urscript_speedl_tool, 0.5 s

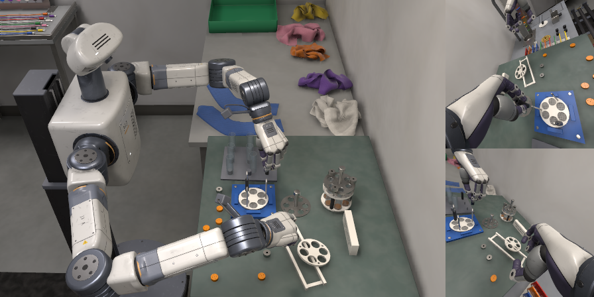R 92 889 702, 2 95 30, 84 -18 51, 25, tips 16 19 106, 16 74 108, 7 43 74, -10 40 66, -21 39 60. L 96 912 987, 0 100 0, -46 -1 89, 3, tips 15 -37 125, 24 -55 126, 6 -54 125, -10 -41 61, -22 -40 55. Camera 1069, -3 65 76, 100 4 0

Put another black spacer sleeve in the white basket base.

speedl(in_tool([0.000, 0.000, 0.000, 0.00, 0.00, 0.00]), a=5) # right
rq_move(189) # right
set_thumb([0.000, 0.000, 0.000]) # right
set_index([0.000, 0.000, 0.000]) # right
set_middle([0.000, 0.000, 0.000]) # right
set_ring([0.000, 0.000, 0.000]) # right
set_little([0.000, 0.000, 0.000]) # right
speedl(in_tool([0.004, -0.004, 0.014, 0.01, 0.00, -0.01]), a=5) # left
rq_move(255) # left
set_thumb([0.000, 0.000, 0.000]) # left
set_index([0.000, 0.000, 0.000]) # left
set_middle([0.000, 0.000, 0.000]) # left
set_ring([0.000, 0.000, 0.000]) # left
set_little([0.000, 0.000, 0.000]) # left
